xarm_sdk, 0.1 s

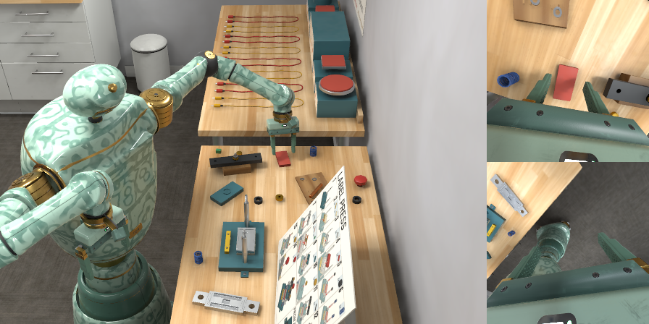R 359 -278 1143, 0 0 -100, 0 -100 0, 110. L 305 635 856, 14 -17 -98, -75 -66 1, 62. Base. Camera 1171 -887 2147, -45 65 -61, 84 55 -3
right.set_servo_cartesian([359.1, -277.6, 1143.1, -180.0, 0.0, 0.0])
right.set_gripper_position(850)
left.set_servo_cartesian([305.3, 635.5, 856.3, 179.7, -12.6, -48.4])
left.set_gripper_position(477)
base.move(0.0, 0.0, 0.0)

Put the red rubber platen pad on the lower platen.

right.set_servo_cartesian([359.3, -277.6, 1142.9, -180.0, 0.0, 0.0])
left.set_servo_cartesian([304.9, 636.7, 836.8, 180.0, -12.3, -48.5])
base.move(0.0, -0.1, 0.0)
